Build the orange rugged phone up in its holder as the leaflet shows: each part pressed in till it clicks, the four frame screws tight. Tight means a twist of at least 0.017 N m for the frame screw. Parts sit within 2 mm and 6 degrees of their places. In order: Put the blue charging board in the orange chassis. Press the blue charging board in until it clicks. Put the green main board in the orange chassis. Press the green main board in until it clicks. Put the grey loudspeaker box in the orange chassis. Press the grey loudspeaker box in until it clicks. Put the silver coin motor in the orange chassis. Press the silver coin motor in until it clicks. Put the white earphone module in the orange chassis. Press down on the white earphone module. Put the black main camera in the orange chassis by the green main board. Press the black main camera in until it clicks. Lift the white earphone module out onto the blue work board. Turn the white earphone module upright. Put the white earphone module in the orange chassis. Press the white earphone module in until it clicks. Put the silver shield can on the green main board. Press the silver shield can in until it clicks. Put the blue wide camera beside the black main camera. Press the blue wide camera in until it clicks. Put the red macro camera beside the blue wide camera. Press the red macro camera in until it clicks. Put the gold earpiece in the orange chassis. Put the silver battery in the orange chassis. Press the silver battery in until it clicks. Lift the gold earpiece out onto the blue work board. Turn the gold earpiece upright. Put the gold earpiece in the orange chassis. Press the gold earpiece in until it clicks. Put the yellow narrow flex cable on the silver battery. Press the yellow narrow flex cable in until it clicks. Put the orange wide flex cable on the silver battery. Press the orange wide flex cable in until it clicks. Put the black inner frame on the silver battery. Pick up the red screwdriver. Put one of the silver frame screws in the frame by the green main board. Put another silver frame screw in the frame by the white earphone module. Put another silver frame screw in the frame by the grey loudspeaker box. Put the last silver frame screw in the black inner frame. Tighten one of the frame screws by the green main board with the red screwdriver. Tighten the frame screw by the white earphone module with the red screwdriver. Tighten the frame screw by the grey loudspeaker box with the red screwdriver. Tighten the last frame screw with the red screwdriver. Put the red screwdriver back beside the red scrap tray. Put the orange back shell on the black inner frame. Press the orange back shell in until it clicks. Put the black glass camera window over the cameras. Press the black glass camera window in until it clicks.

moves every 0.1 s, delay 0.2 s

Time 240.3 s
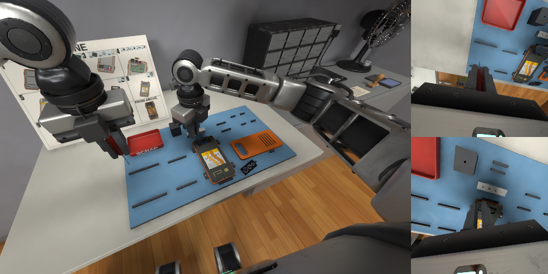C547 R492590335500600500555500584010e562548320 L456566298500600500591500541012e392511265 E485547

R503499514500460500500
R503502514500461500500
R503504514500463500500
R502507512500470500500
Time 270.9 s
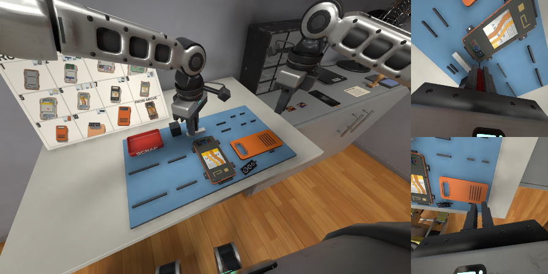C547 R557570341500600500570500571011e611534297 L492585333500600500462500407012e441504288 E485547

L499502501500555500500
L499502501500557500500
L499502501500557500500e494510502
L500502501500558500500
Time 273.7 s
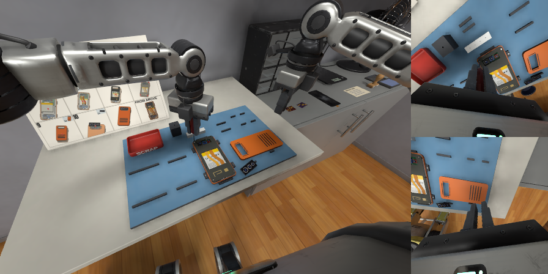C547 R557570341500600500570500571011e611534297 L492585333500600500593500464012e433522292 E485547

L500500500500445500500
L500500500500444500500
L500500500500444500500e502496500
L500500500500444500500
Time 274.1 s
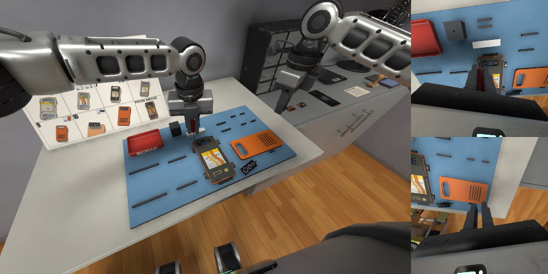C547 R557570341500600500570500571011e611534297 L492584333500600500598500519012e434520291 E485547

L500500500500443500500e502493499
L499500500500443500500
L500499500500444500500e502493499
L500500500499444500500
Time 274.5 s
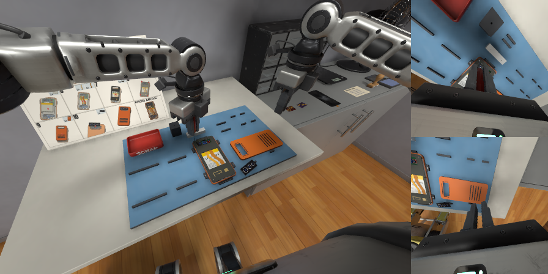C547 R557570341500600500570500571011e611534297 L492585333500600500550500587012e434518291 E485547

L500500500500444500500e503493499
L500500500500443500500
L500499500500443500500e503491498
L500499500500444500500
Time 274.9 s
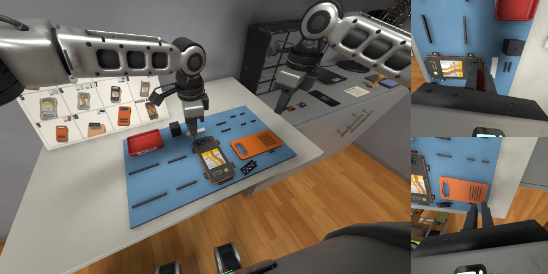C547 R557570341500600500570500571011e611534297 L492584333500600500468500595012e435515291 E485547

L500500500500444500500e503491498
L500501500500444500500
L500500500500443500500
L500500500500443499500e504490498
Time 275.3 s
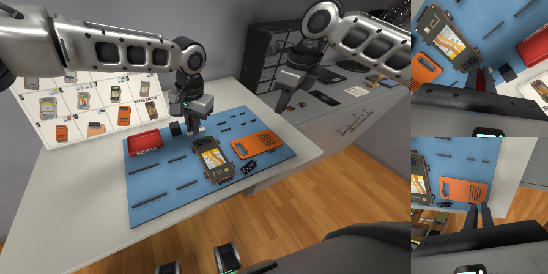C547 R557570341500600500570500571011e611534297 L492584333500600500407500537012e437511290 E485547

L500499500500444500500
L501499500500444500500
L500500500500444500500e506490497
L500501500500447500500
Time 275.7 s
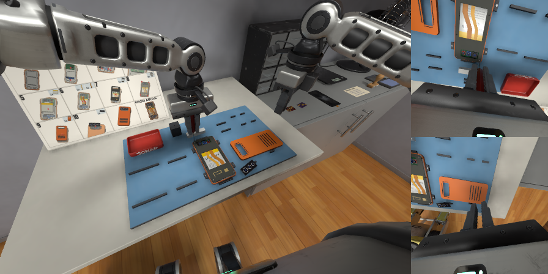C547 R557570341500600500570500571011e611534297 L492584333500600499411500454012e439508289 E485547

L500503500500467500500
L500506500500493500500
L500505500500522500500
L500503500501545500500e495507502
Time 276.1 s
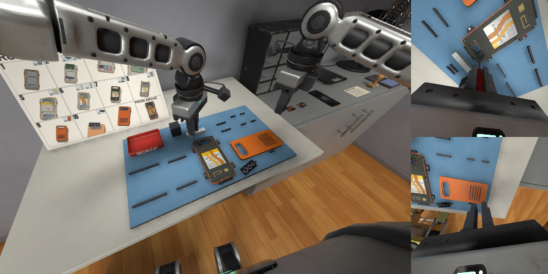C547 R557570341500600500570500571011e611534297 L492585333500600500462500407012e441505289 E485547

L499502501501555500500
L499502501500557500500e494510502
L499502501500557500500
L500502501500557500500e495510502
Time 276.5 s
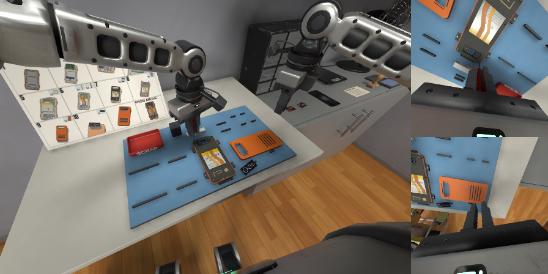C547 R557570341500600500570500571011e611534297 L492585333500600500420500440012e439507290 E485547

L500502501501557500500
L500502501501557500500e496509502
L500502501500558500500
L500502501500558500500e497509502
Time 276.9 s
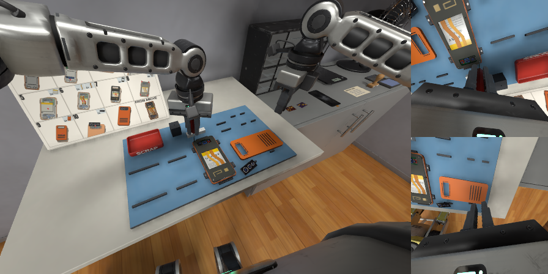C547 R557570341500600500570500571011e611534297 L492585333500600500402500521012e437511290 E485547

L500502501500557499500
L501502501500557499500e497507501
L501502501500557500500
L501502500500557500500e499506501
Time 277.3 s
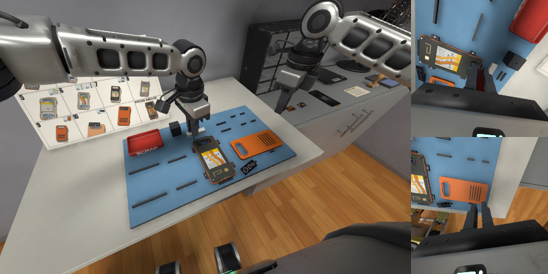C547 R557570341500600500570500571011e611534297 L492585333500600500452500588012e435515291 E485547

L501502500500557499500
L501502500500558499500
L501502500500558499500e498506501
L501502500500557500500
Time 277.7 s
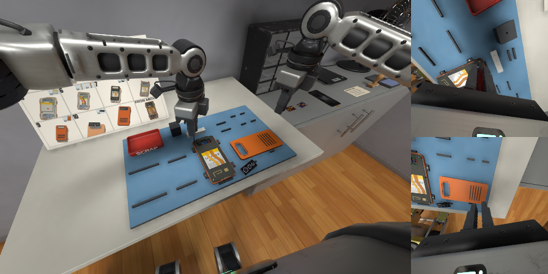C547 R557570341500600500570500571011e611534297 L492585333499600500535500594012e435517291 E485547

L501502500500557500500
L500502500500557499500e498506501
L500502500499557499500
L500502499500554500500
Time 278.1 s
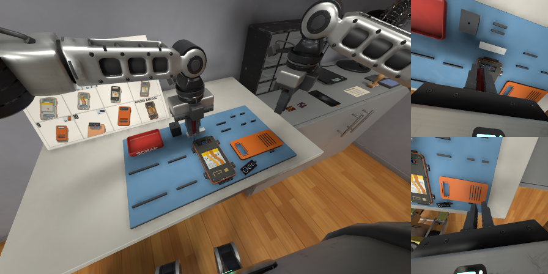C547 R557570341500600500570500571011e611534297 L492585333499600501594501535012e434520292 E485547

L500502499500534500500
hold
Le501498500
hold
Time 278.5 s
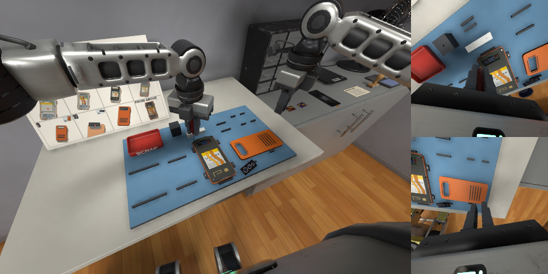C547 R557570341500600500570500571011e611534297 L492585333500600501594500465012e433522292 E485547

hold
L500499500
L500496500500497500500
L500496500500477500500
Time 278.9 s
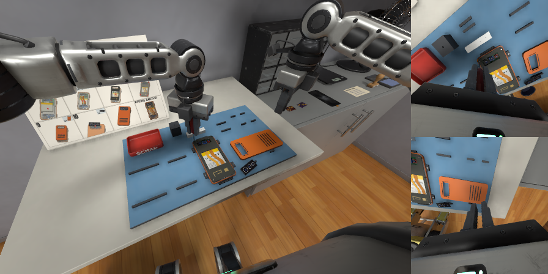C547 R557570341500600500570500571011e611534297 L492585333500600501593500464012e433521292 E485547

L500498500500455500500e502495500
L500500500500446500500
L500500500500444500500e502495500
L500500500500444500500
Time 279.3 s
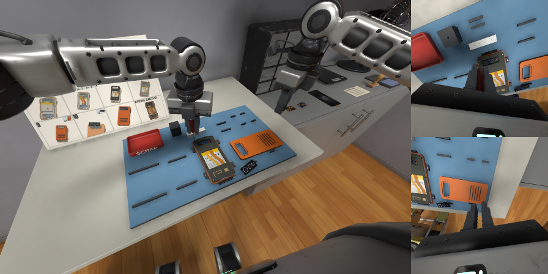C547 R557570341500600500570500571011e611534297 L492584333500600500600500498012e433520291 E485547

L500499500500444500500e502493499
L500500500499443500500
L500500500499443500500e503493499
L500500500500444500500
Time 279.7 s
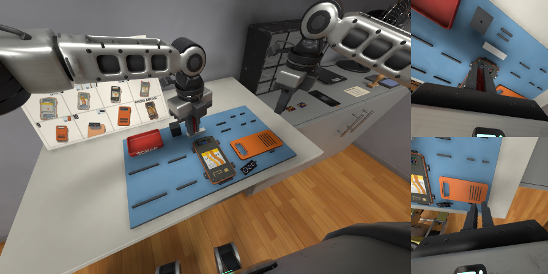C547 R557570341500600500570500571011e611534297 L492584333500600500568500574012e434518291 E485547

L500500500500444500500
L500500499500444500500e502493499
L500500500500444500500
L500500500500443500500e503491498
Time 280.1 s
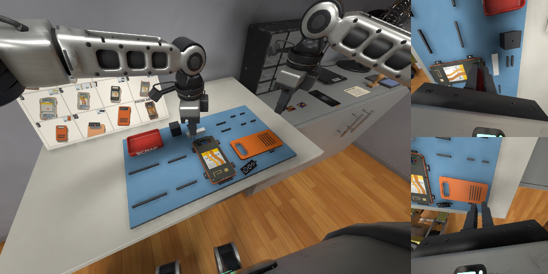C547 R557570341500600500570500571011e611534297 L492584333500600500488500599012e435516291 E485547

L500500500500443500500
L500499500500444500500
L500499500500444500500e504491498
L500500500500443500500
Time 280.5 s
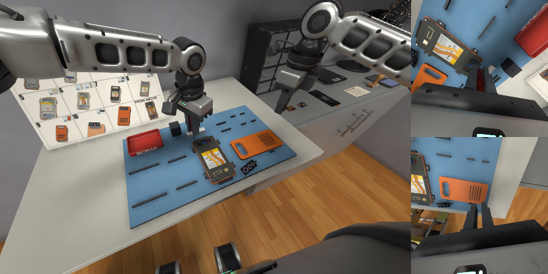C547 R557570341500600500570500571011e611534297 L492584333500600500417500556012e437512290 E485547

L500500500500443500500e505490498
L500500500500444500500
L500500500500444500500e505490497
L500500500500444500500
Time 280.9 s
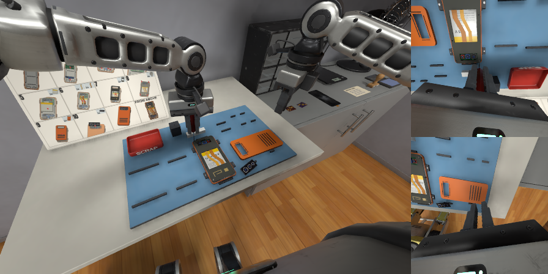C547 R557570341500600500570500571011e611534297 L492584333500600500403500474012e438508290 E485547

L500500500500448500500e506490497
L500503500500467500500
L500506500500492500500
L500505500501522500500
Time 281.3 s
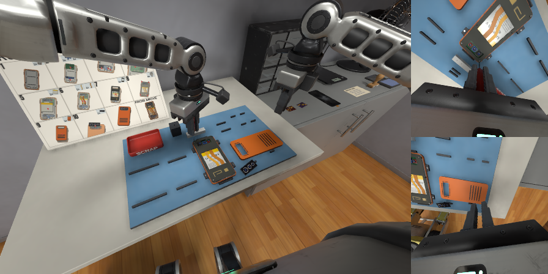C547 R557570341500600500570500571011e611534297 L492585333500600500454500411012e441504289 E485547

L499503500501545500500e494508502
L499502501500555500500
L500502501500557500500e494511503
L500502501500558500500
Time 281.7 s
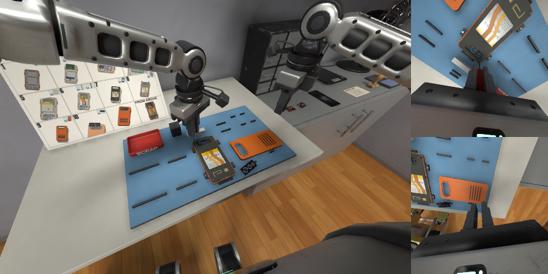C547 R557570341500600500570500571011e611534297 L492585333500600500434500425012e440506289 E485547

L500502501500558500500e495510502
L500502501500557500500
L500502501500557499500e495509502
L500502501500558499500
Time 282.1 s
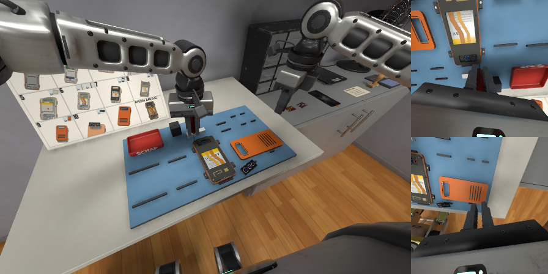C547 R557570341500600500570500571011e611534297 L492585333500600499400500500012e438510290 E485547

L500502501501558499500
L501502501501557500500e497508501
L501502501500557500500
L501502501500558500500e498507501
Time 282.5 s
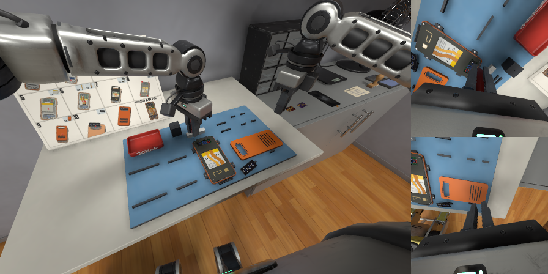C547 R557570341500600500570500571011e611534297 L492586333500600500435500576012e436514291 E485547

L501502500500558499500
L501502500500558499500e498506501
L501502500500558499500
L501502500500557499500
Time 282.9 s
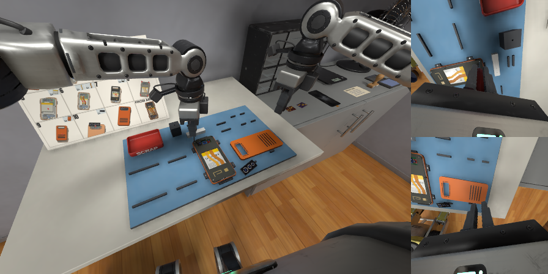C547 R557570341500600500570500571011e611534297 L492586333499600500514500599012e435517291 E485547

L501502500500557500500e499506501
L501502500500558500500
L500502500500558500500e497506500
L500502499499557499500
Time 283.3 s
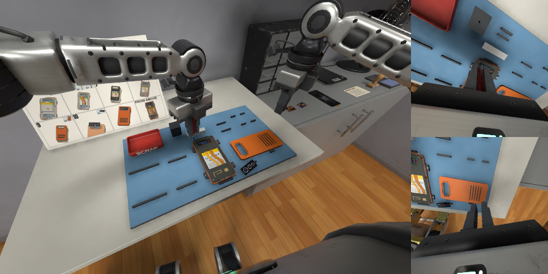C547 R557570341500600500570500571011e611534297 L492586333499600500584500554012e434519292 E485547

L500502499499553500500e499503500
L500502499500534500500
L500502499500513500500
hold
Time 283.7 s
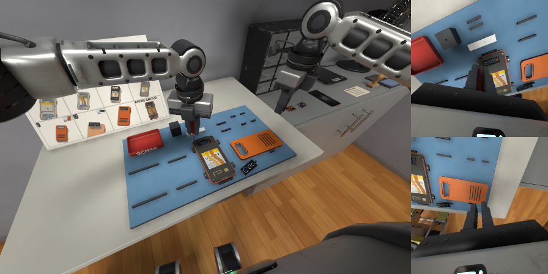C547 R557570341500600500570500571011e611534297 L492585333500600500597500474012e434521292 E485547

hold
L500499500
L500496500499497500500
L500496500500477500500
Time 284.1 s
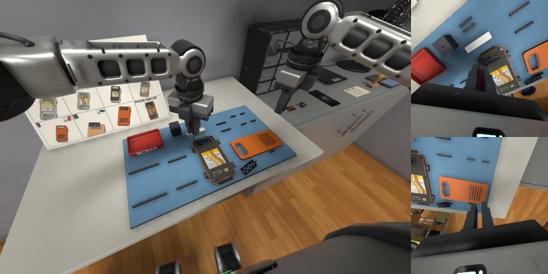C547 R557570341500600500570500571011e611534297 L492585333500600501593500464012e433521292 E485547

L500498500500455500500
L499500500500446500500e502494500
L500500500500444500500
L500499500500443500500
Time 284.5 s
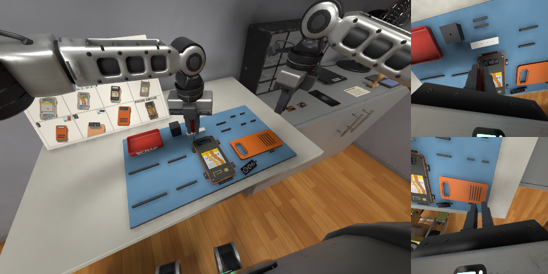C547 R557570341500600500570500571011e611534297 L492584333500600500600500508012e433521292 E485547

L500500500500443500500e502494499
L500500500500444500500
L500500500500444500500e502493499
L500500500500444500500
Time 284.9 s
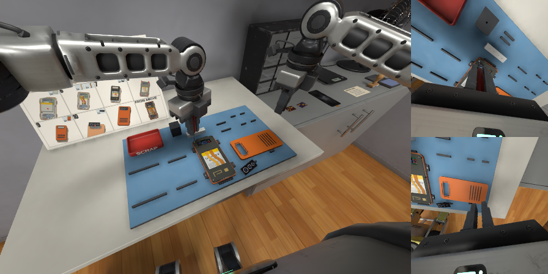C547 R557570341500600500570500571011e611533297 L492584333500600500559500581012e434518291 E485547

L500500500500444500500e502494499
L500500500500443500500
L500500499500443500500e503492499
L500500500500444499500
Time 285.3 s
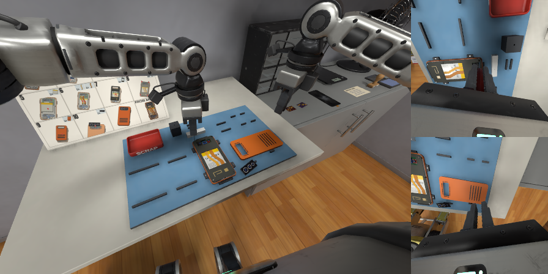C547 R557570341500600500570500571011e611534297 L492584333500600500478500598012e435515291 E485547

L500499500500444499500e503490498
L500500500500443500500
L500500500500444500500
L500500500500444500500e504491498
